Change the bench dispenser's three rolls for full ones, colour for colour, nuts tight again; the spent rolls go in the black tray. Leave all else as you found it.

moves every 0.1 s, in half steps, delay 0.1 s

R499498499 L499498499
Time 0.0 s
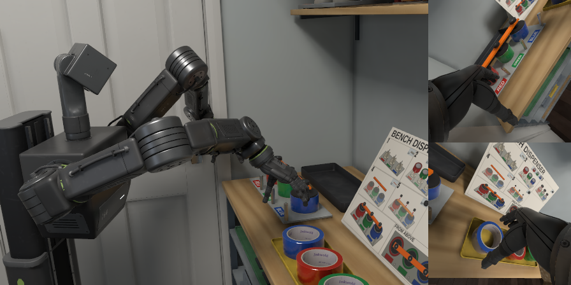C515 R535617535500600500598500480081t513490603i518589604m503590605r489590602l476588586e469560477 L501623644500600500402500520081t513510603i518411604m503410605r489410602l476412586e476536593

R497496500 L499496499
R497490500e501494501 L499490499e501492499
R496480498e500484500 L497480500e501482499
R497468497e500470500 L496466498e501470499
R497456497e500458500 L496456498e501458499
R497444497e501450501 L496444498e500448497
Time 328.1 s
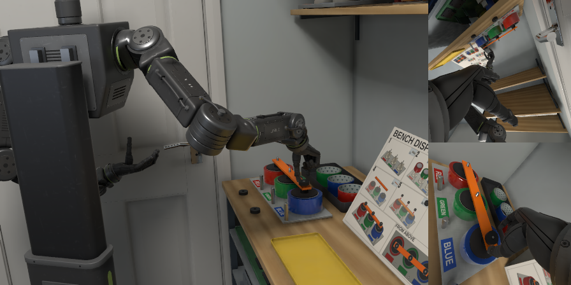C515 R556620588499600500564500577027t512512605i513567605m505537562r492534556l482533550e492563517 L435600622546413516413459525081t513510603i518411604m503410605r489410602l476412586e339594582

R504526507t501515498i501486498m500500498r500500498l500500499
R503524506t501506499i501494499m500500499r500500499l501500500
R501516501t500497500i500503500m500500501r500500501
Rt500493501m500500501r500500501l500500501
Rt500494501i499506501
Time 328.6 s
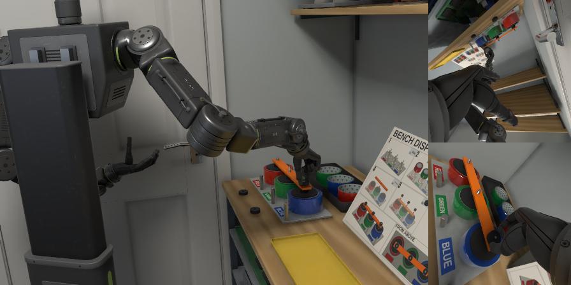C515 R557624589500600500563500577017t513518604i513560605m505537562r492534555l482533550e492565518 L435599622546412516413459525081t513510603i518411604m503410605r489410602l476412586e339594582

R499502501t500502500i500498500
Rt500509500i500491500
Rt500514500i500488500
Rt500509500i500491500
Rt501508498i501494498r500500499l500500499
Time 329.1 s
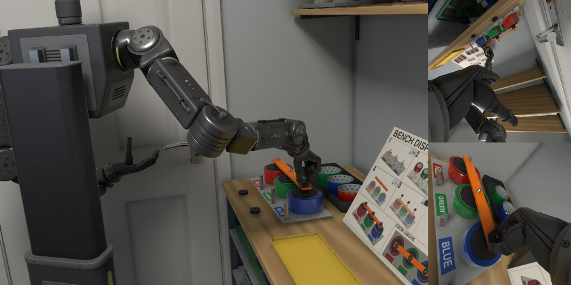C515 R557625589500600500563500577016t512519605i513559606m505537562r492534556l482533550e492565518 L435599622546412516412459525081t513510603i518411604m503410605r489410602l476412586e339594582

Rt502520493i503482493m500500497r500500497l500500498
Rt504530487i505472487l501500498
Rl501500498
Rt505533486i505471487m500500497r500500498l501501498
Rr500500498
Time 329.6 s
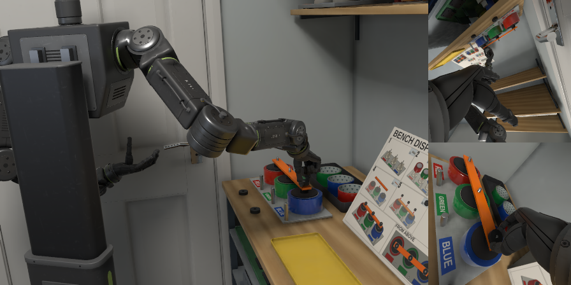C515 R557625589500600500563500577014t512520604i513557605m505537559r492534553l482533548e492565518 L435600622546413516413459525081t513510603i518411604m503410605r489410602l476412586e339594582

Rm500500497r500500498l500500498
hold
Rm500500497r500500498l500500498
hold
hold
R499498501500514500500m500501498r500501498l500501498
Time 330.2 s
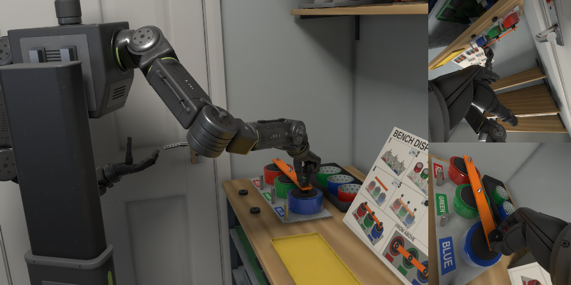C515 R557625589500600500563500577014t511521604i513557605m506537554r492534550l482534545e492565518 L435600622546413516413459525081t513510603i518411604m503410605r489410602l476412586e339594582

R499498501500526500500
R499496501500536500500
R500496500500540500500
R500498500500542500500r499501499
R500498500500542500500
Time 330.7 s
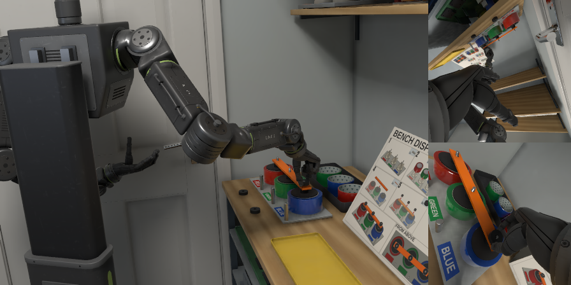C515 R557625589500600500575500566014t509521604i513557605m506538553r492535548l482535543e489569520 L435600622546413516412459525081t513510603i518411604m503410605r489410602l476412586e339594582

R500498500500542500500t510533486
R500496500500542500500
R499496499499544499500
R499498499499542499500
R499498499499536499500t512533486r500501500
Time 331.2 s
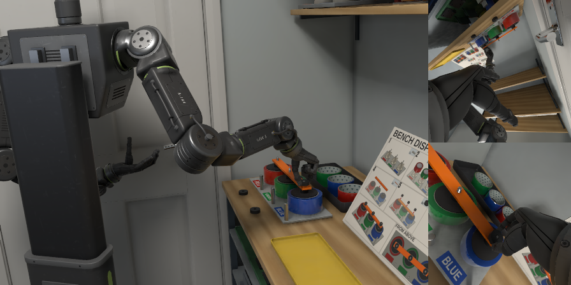C515 R557625589500600500590500543014t508521604i514557605m506538553r491535547l482535543e483577525 L435600622546413516413459525081t513510603i518411604m503410605r489410602l476412586e339594582

R497498500500528500500
R499496499500520500500
R499496499500516500500t514533486
R499496499500516500500
R499498499500516500500
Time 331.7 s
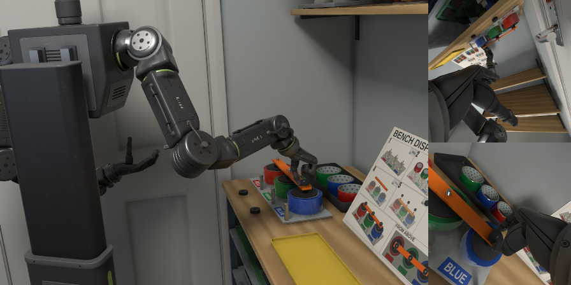C515 R557625589500600500596500528014t508521604i514557605m506538553r491536547l482535543e480581529 L435600622546413516413459525081t513510603i518411604m503410605r489410602l476412586e339594582

R497498500500516500500
R497498500500498500500
Rt515534486i504472488
hold
hold
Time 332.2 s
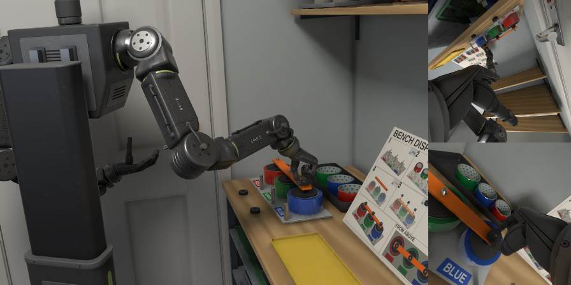C515 R557625588500600500597500525013t511521604i512556605m506538553r491536547l482535543e480582530 L435599622546412516413459525081t513510603i518411604m503410605r489410602l476412586e339594582

hold
R497496508500508500500
R497496508500516500500
R495496510500522500500
R495496510500526500500
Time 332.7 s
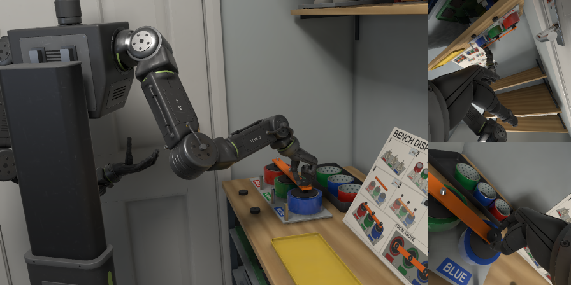C515 R557625588500600500597500522013t512522604i512556605m506538553r491536547l482535543e479582530 L435599622546412516413459525081t513510603i518411604m503410605r489410602l476412586e339594582

R497496511501526499500
R497496511501526499500
R498496510501526499500
R498496510500526500500
R498496510500520500500
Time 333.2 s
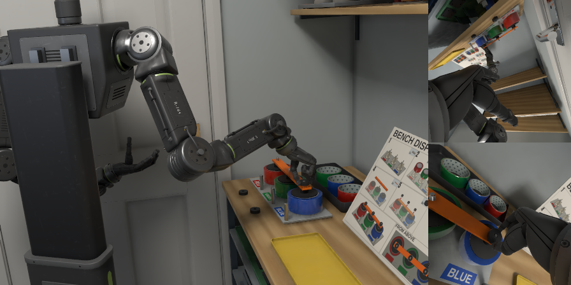C515 R557625588500600500600500506012t509522604i512556605m506538553r491536547l482535543e477586535 L435599622546412516413459525081t513510603i518411604m503410605r489410602l476412586e339594582

Rt515532485
hold
hold
Rt517532485i505473489
R498498504500500500500
hold
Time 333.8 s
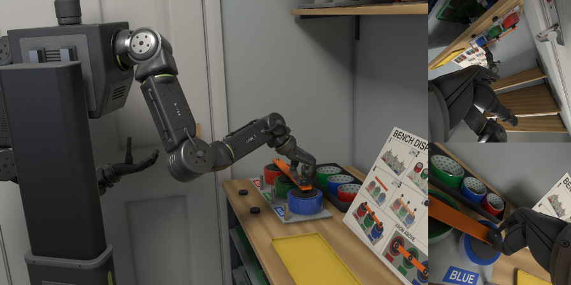C515 R557625588500600500600500499012t508522604i512556605m506538553r491536547l482535543e477587538 L435599622546412516413459525081t513510603i518411604m503410605r489410602l476412586e339594582

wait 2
Rt517532485
R498498507t511520493i502483494
Rt502504499i500497499
R498496507t499499500i500501500
R498494507t500499500i500501500
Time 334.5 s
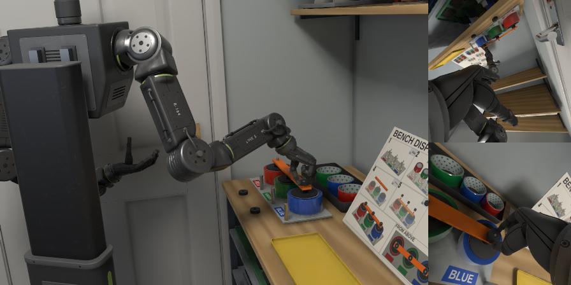C515 R557625587500600500600500500013t509522604i513557605m506538553r491536547l482535543e477587537 L435599622546412516412459525081t513510603i518411604m503410605r489410602l476412586e339594582

Rt501499500i500502500
R497494503t502499500i500502500
R497484503t503495500i500505500m500500501r500500501l500500501
R499462501t505491500i500509500m500499505r500498503
R490446501500496500500t505492500i500506500r500499502l500498504
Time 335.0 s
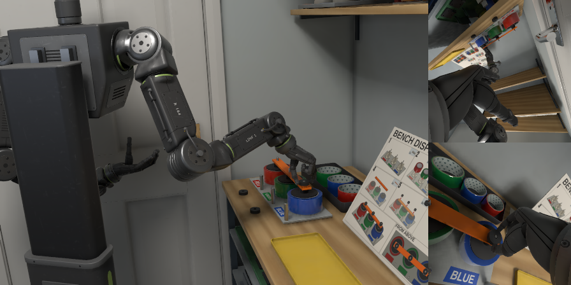C515 R557624588500600500600500499019t508518604i513560605m506538553r491536547l482535543e477587538 L435600622546413516412459525081t513510603i518411604m503410605r489410602l476412586e339594582

R472452504500484500500t503496500m500500505r500499505l500499503
R450468508500472500500t501500500m500500505l501498503
R436490510500462500500r500500502l501499503
R426504511500454500500m500500503r500500502
R422514512500450500500
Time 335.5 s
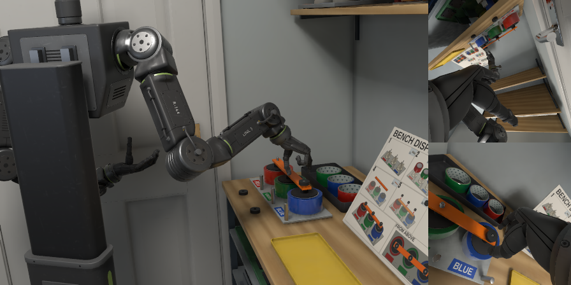C515 R552617589500600500599500510028t512511604i513566605m506537561r491535553l482533548e475585533 L435600622546412516412459525081t513510603i518411604m503410605r489410602l476412586e339594582

R420520514500448500500r500500502l500500501
R417522514500448500500
R419524515501448501500l500500501
R422524512501448501500r500499501e485460446
R429524511500448503500
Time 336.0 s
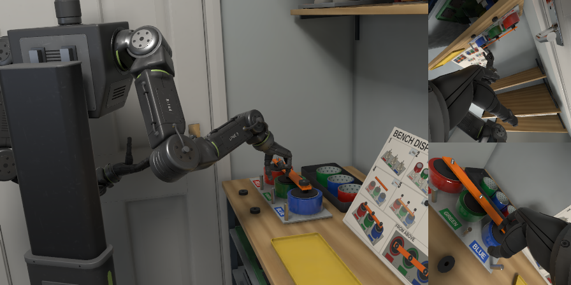C515 R537621592501600500591499542028t512512604i513566605m506537562r491535555l482532550e468581523 L435600622546412516412459525081t513510603i518411604m503410605r489410602l476412586e339594582

R436524510501448501500
R440532509501452501500
R440550509501464501500
R446566509500476500500
R460576507
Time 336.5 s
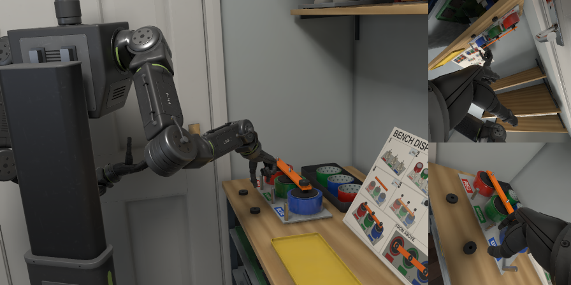C515 R525626594500600500573500568028t512512604i513566605m506537562r491534555l482532550e468574515 L435599622546412516412459525081t513510603i518411604m503410605r489410602l476412586e339594582

R477574505
R489560502
R496542501
hold
hold
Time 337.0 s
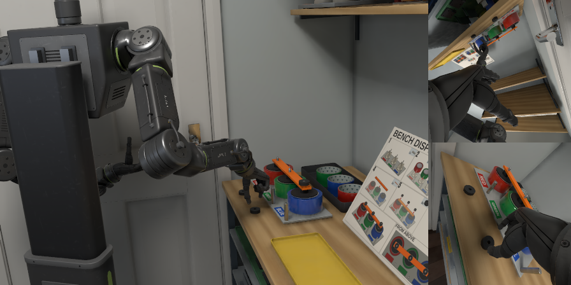C515 R520639595500600500569500572028t512512604i513566605m506537562r491534555l482532550e464576517 L435600622546413516413459525081t513510603i518411604m503410605r489410602l476412586e339594582

hold
hold
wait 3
R500502500
hold
hold
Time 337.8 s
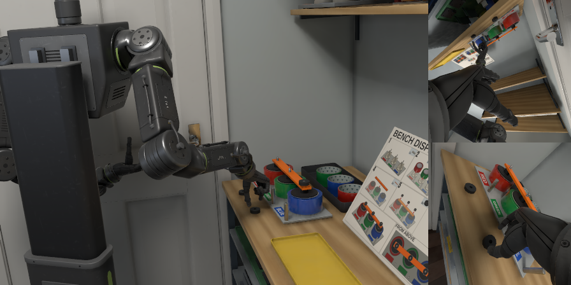C515 R520640594500600500569500572028t512512604i513566605m506537562r491534555l482532550e464577517 L435600622546412516412459525081t513510603i518411604m503410605r489410602l476412586e339594582

hold
hold
R496514496t500501500i500499500
R493528493t500506500i500494500r500500499l500501499
R493536493t500502500i500498500r501500500l500501500
R496534496t500505500i500496500r500500499
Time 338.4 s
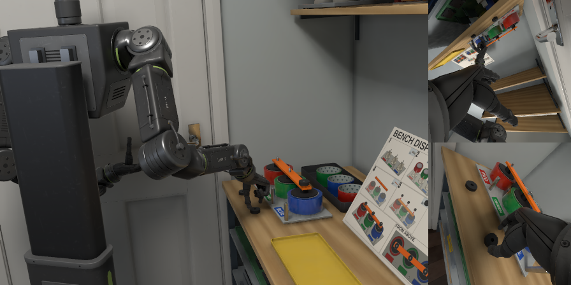C515 R520643594500600500569500572023t512514604i513563605m506537562r492534555l482533549e464577518 L435600622546412516413459525081t513510603i518411604m503410605r489410602l476412586e339594582

Rt500499500i500502500r500500501
R499512499
hold
R499502501499500501500t500502500i500497500
R499500501t500509500i500491500
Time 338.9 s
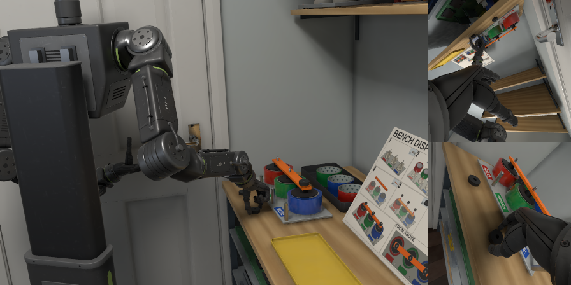C515 R519647593500600500569500572024t512514604i513564605m506537562r492534556l482533550e463578518 L435600622546413516413459525081t513510603i518411604m503410605r489410602l476412586e339594582

Rt500502500i500499500
R499498501500500500500t501507499i501494499m500500499r500500498l501500499
Rt500501500i500497500m500500501r500500499l501499500
Rt501507499i501491499m500500499r500500498l500500499
Rt501512497i501487497m500500497r500500497l500500498
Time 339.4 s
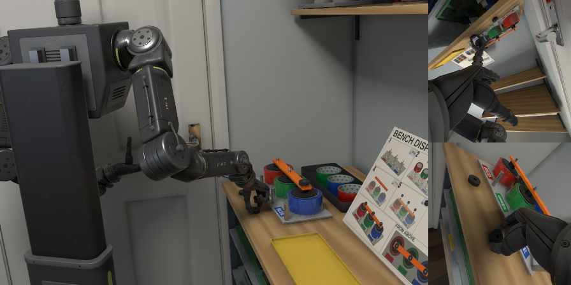C515 R519647593500600500569500572016t512519604i513559605m506537562r492534555l482533550e464578519 L435600622546412516413459525081t513510603i518411604m503410605r489410602l476412586e339594582

Rt501515496i501486496m500500497
Rt501516496i501486496m500500497l501500498
Ri502486496m500500497r500500498l501501498
Rr500500498
Rm500500497r500500498l500500498
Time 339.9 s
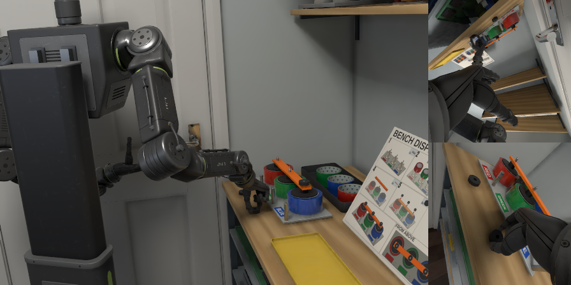C515 R519647593500600500569500572014t512520604i512557605m506537557r492534551l483534546e464578519 L435600622546412516412459525081t513510603i518411604m503410605r489410602l476412586e339594582

hold
Rm500500498r500500498l500500498
Rm500500498
R500496500
R500472500
R501440501m500501499r500501499l500501499
R509404510
